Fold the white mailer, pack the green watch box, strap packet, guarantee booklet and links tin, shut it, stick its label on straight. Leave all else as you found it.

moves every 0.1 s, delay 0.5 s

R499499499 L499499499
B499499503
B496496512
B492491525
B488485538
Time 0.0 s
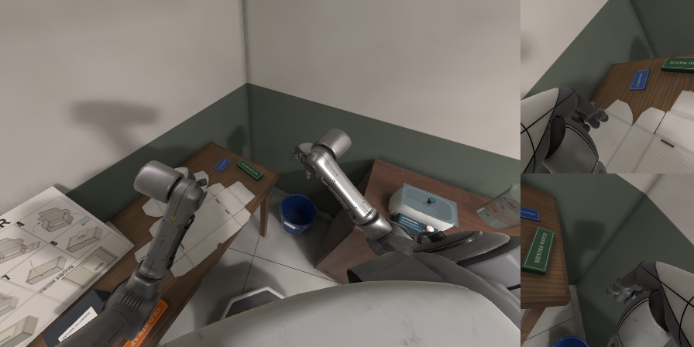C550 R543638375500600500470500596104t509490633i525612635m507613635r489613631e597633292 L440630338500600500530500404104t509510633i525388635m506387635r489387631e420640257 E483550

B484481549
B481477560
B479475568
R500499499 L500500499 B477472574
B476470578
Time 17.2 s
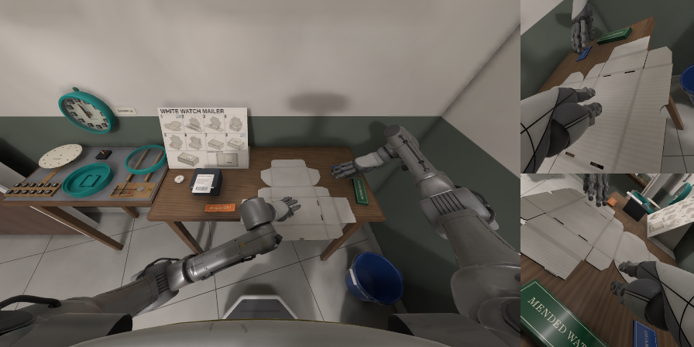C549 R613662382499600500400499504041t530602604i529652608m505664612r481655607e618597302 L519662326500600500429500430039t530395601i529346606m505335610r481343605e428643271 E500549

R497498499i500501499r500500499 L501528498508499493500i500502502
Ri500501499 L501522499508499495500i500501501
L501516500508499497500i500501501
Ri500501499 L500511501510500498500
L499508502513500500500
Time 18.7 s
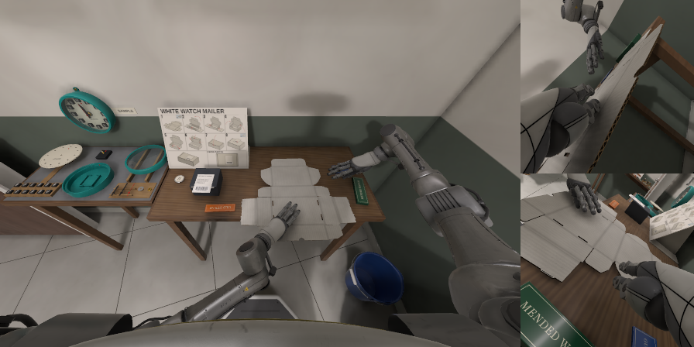C549 R610662383499600500400499501038t530605601i529652608m505666610r481656605e616597304 L522681331514583554433548444036t531392596i529345605m505335610r481343605e431650234 E500549

Lt498507509
Ri500499500 L498501500501500501500t498508510
Ri501503496 Lt498509510
hold
L498501501499499501500t498509509
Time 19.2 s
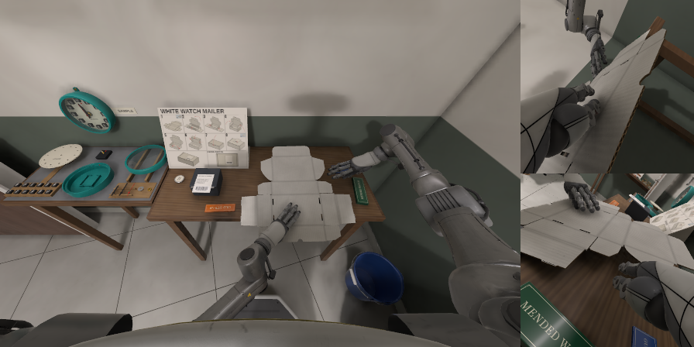C549 R610662383499600500400499501038t530605601i528652609m505666610r481656605e616597304 L522683332515579560433552448036t531392597i529345605m505335610r481343605e437650228 E500549

hold
hold
hold
R483503499500500503500 Lt498507508
R467508498500500507500i500503496
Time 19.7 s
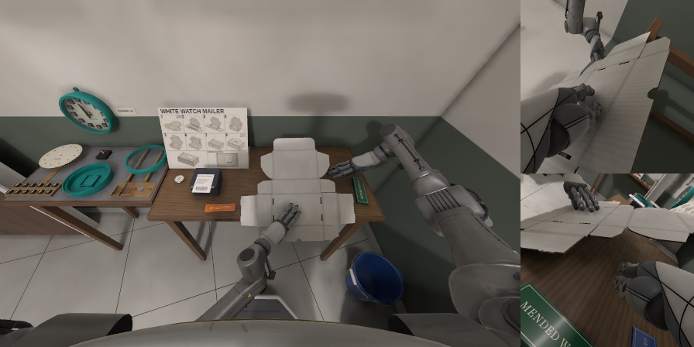C549 R610662383499600500400499501038t530605601i529651609m505666610r481656605e616597304 L522682332515578561432553449039t531395600i529345605m505334610r481343605e437650227 E500549

R460511498500500510500
R460510498500500510500
R461509499500500510500
R463510498500500510500 Lm500501501
R466510498501500510500
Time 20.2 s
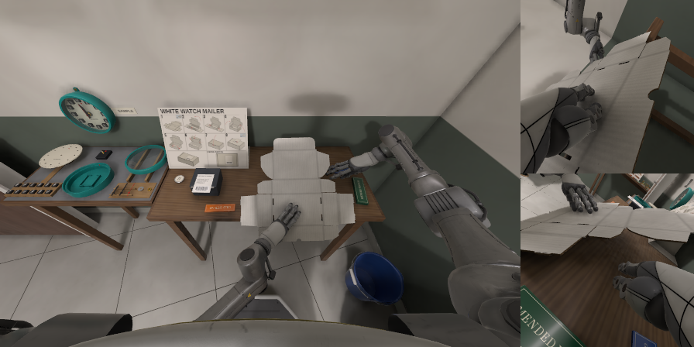C549 R603664383495600500400495501038t530605601i529652609m505666610r481656605e615600303 L522682332514578561432552449040t530396600i529345605m505334610r481343605e437650228 E500549

R470508498501500509500 L498501501498499501500
R477506499500500507500 L498499501496499501500t498506508
R483504499500500505500 L497498501494499502500m500501501
R490502499500500503500 L497496500490498503500t499505506m500500501
R495500499 L497494499485498503500t498506507
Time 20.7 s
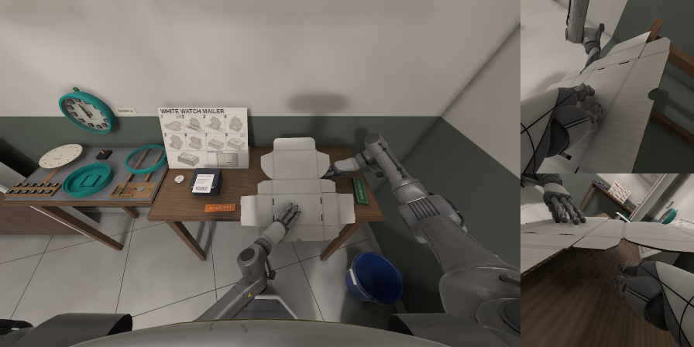C549 R584669382477597500403477501038t530605601i529652609m505666610r481656605e608607303 L522682332515578561432553449040t530396600i529345605m505334610r481343605e437650228 E500549

R498499499 L498493498482498504500t499505506m499500500
L497492497481499504500t499505505m500499499
Ri500503495 L497492496480499504500m499499499e495495539
Ri501504495 L498493496479499505500t499502502m499501501e500495537
Ri501504494 L499493496479498505500t500499499m499504504r500501502e506495535
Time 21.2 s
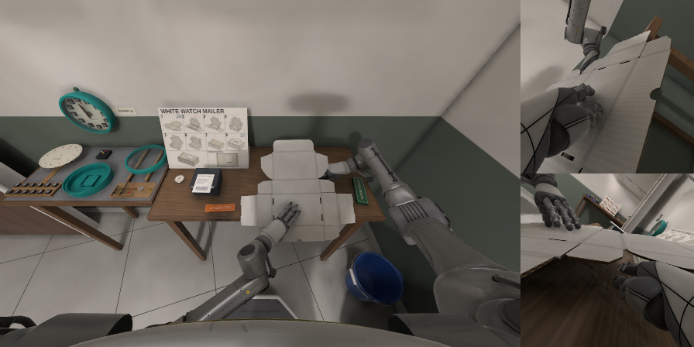C549 R576672382469595500405469501038t530605601i529652609m505666610r481656605e604610303 L521681331512586550432544442041t530397602i529345605m505334610r481343605e429649238 E500549

Ri501504494 L499495496479498506500t501496497r500502503e509495533
Ri501504493 L499498496481499507500t501495495m499506506r500503504e506492536
Ri501504493 L498502497483500507500m499505506r500505505e502490538
Ri501504492 L498505498486500507500m500508509r501505506
L498506498489500506500m500509511r501506507
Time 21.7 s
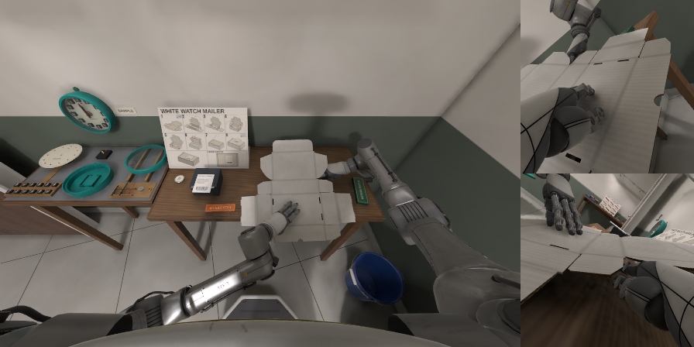C549 R576672382469595500405469501038t530605601i528652608m505666610r481656605e605610303 L521677328507597524430522432047t529401606i529345605m505330605r481341602e426648252 E500549

Ri500499498 Lm500510512
Ri501501495 Lm500510512r501507508
Ri501503495 Lm500510513
Ri501503496 Lm500510512r501506507
Lt500501501m499509510
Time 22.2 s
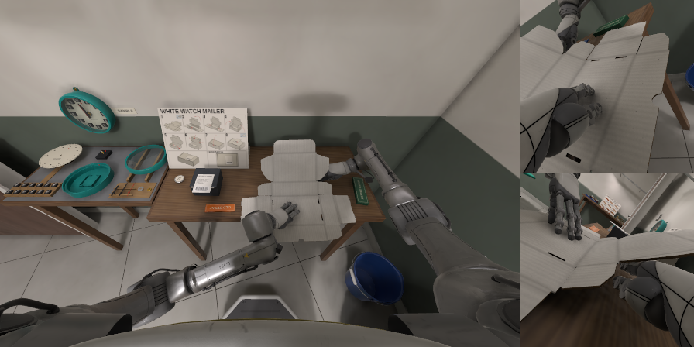C549 R576672382469595500405469501039t530605601i529655605m505666610r481656605e604610303 L521675326501600503431503428042t530396601i529345605m504329603r480341601e427645265 E500549

Ri501501500 Lm499509511
L497505499t500501500m499511512r500504504
Ri501500501 L497508498
L497510498m498509510r500503503
R499499499i501499502 L497510498t500499500m498510511
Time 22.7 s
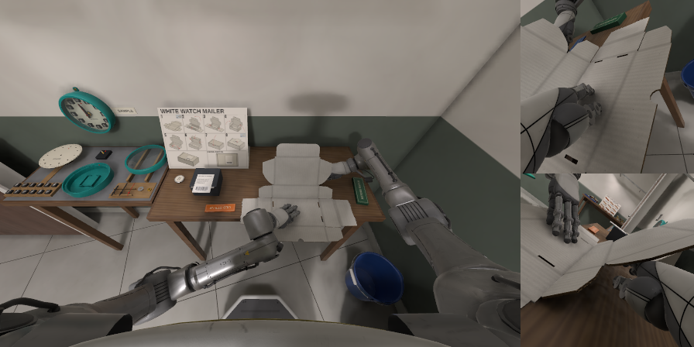C549 R576672382469595500405469501040t530605601i529657599m505666610r481656605e605610303 L521675326500600501430501428041t531395601i529345604m505331607r481344606e428645266 E500549

R499499499501500500500i501499502 Lt500499500m498512512
Ri501499502 Lt500500501
Ri501499502 Lm498513513r500503503
Ri500499502 Lm498514514
Ri500499503 Lt500502502
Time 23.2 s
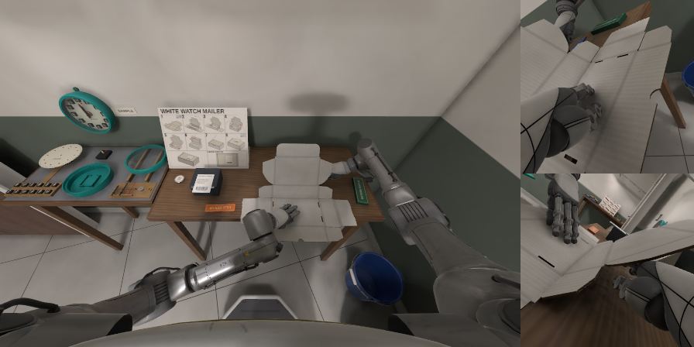C549 R576672382469595500405469501040t530605601i529657600m505666610r481656605e605610303 L521676326501600502430502428041t531395600i529345604m505331607r481344606e428645266 E500549

R501491491501498498500i500499503
R504481481501495496500 Lm498514514r500502503
R504477474501493494500i500498502 Lt499502503m498514515
R502479472501492494500i500497503
R500486471500492494500 Lt499503503m498515515r500502502
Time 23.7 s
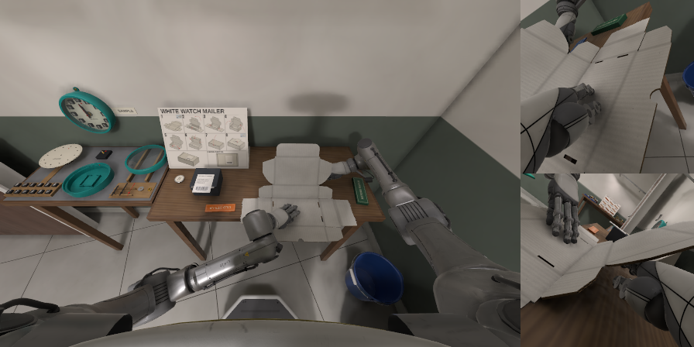C549 R576672382469595500405469501040t530605601i529656604m505666610r481656605e605610303 L521676326502600502430503429039t531394600i529345604m505332607r481344606e428645266 E500549

R499492471500494495500i501501499 Lm498517517r500501501
R499500472500496497500 Lt499503504
R499506474i503502498 Lt500502502m498518517r500502501
R499509479500498500500i504501498 Lm498518518
R499510483i504501498 Lt499502503m498519518r500501501
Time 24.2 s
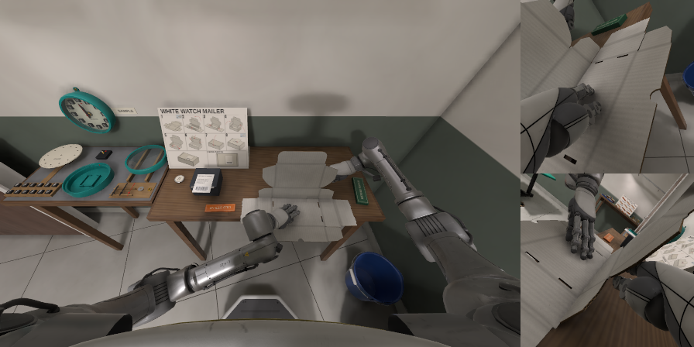C549 R578664372478598499403478491038t530605601i528652608m505666610r481656605e613612294 L521676327502600502430503428040t531394600i529345604m505332607r481344606e427645266 E500549

R499507489i503502497 Lt500501502
R499504494i501503496 Lm498520518
R499500499i499501499 Lt499503503m498520519
R499497503t500499501 Lt499504504
R499493512500500500500 L496509498t499503504m498521519
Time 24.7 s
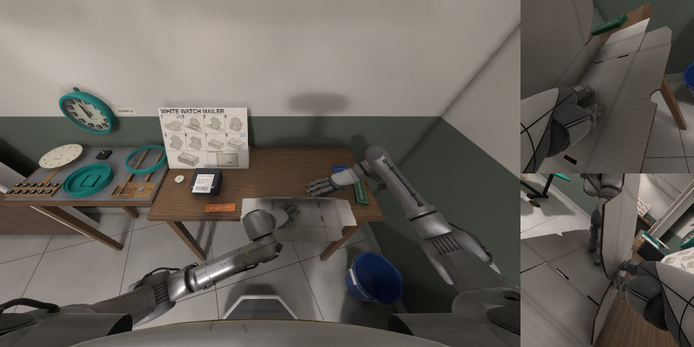C549 R578665359482598498403482487038t531605601i529653607m505666610r481656605e619615283 L521676327502600502430503429040t530395600i529345605m505332608r481345606e427645266 E500549

R499490520
R499492528500502502500 Lt499502503r501500500
R499496533500504504500 Lt499504504m498522519r500499500
R503502532500506504500 Lm498522519r500499499
R509507529500508503500 Lm498522520
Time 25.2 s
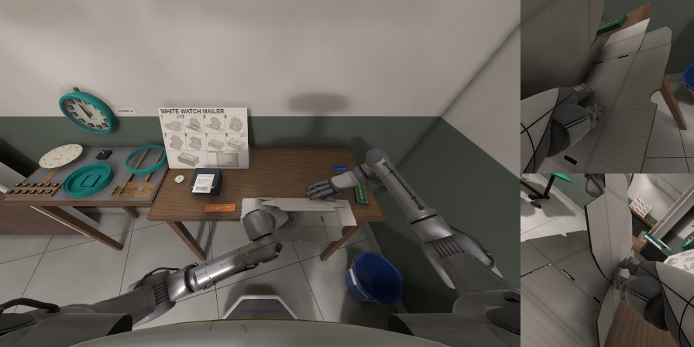C549 R578666360482598497403482486039t531605600i530655604m505666610r481656605e619616282 L521676327502600502430503429040t530395601i529345605m505333608r481345606e427645266 E500549

R519506520501509499500 Lt499502503
R529502512501508495500
R538496505501505492500 Lm498523520
R543492502500502490500
R545489499500501489500
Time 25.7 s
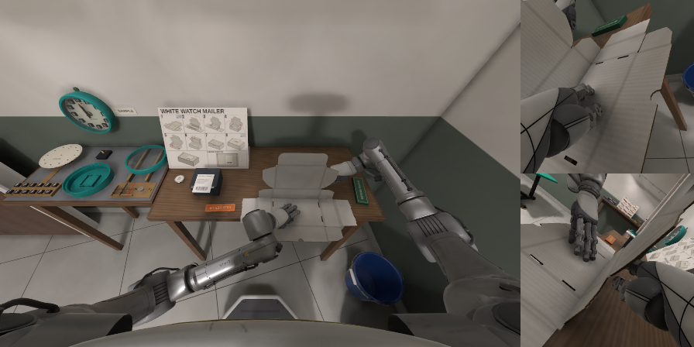C549 R579665375475597498403475495040t530604601i529655604m505666610r481656605e612611296 L521676327502600502430503429040t530396601i529345605m505333609r481344606e428645266 E500549

R545489496500501489500
R540490489500500492500e519486492 Lm498523520
R532491481500499494500 Lm498524520
R522494470
R514496462500498499500 Lm498524521
